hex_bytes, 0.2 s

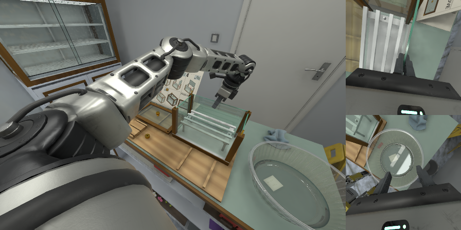R 481 243 148, -6 95 30, 98 0 20, 67. L 211 332 491, -24 96 16, 57 0 82, 4. Base. Head 47 39. Camera 514, 0 63 78, 100 0 0

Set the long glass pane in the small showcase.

8008008008008008006327ED807854800800800FFF800800800800800
